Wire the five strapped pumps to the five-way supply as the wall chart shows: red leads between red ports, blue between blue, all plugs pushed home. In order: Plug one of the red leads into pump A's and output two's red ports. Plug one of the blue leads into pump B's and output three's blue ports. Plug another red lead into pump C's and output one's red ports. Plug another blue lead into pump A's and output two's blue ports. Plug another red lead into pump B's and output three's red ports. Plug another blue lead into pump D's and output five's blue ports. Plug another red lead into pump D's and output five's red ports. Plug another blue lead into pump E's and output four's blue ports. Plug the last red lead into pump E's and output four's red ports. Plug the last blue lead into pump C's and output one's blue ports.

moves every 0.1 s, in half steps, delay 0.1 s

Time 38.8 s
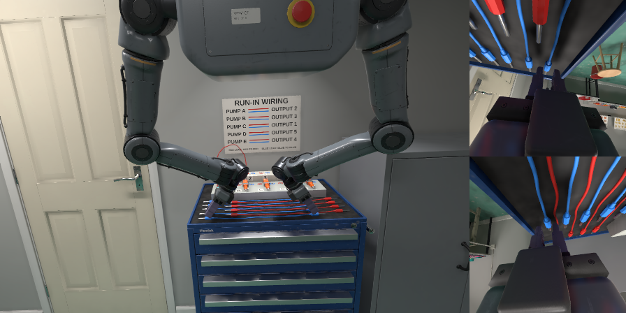C514 R574610463557582501502497600021e607527414 L468610465443582503498503400021e431528418

R500518496 L500518500
R499514494 L500512500
L500506500
hold
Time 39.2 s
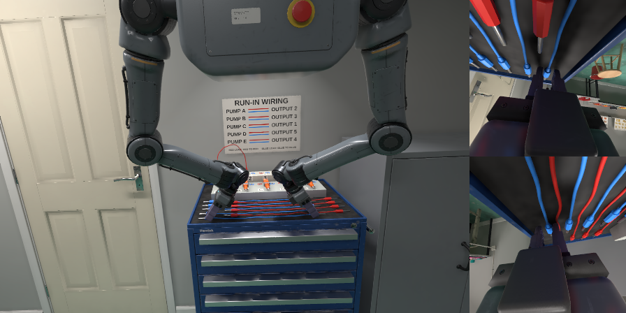C514 R574613463557582502502496600021e605528413 L468613465443582503498503400021e433529417

hold
hold
hold
hold
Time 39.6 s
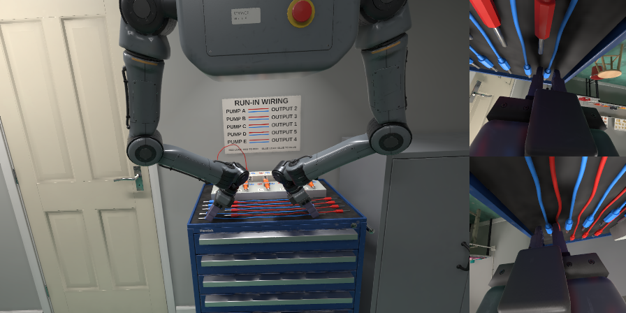C514 R574613463557582502502496600021e605528413 L468613465443582503498503400021e433529417

L498500498
hold
hold
hold
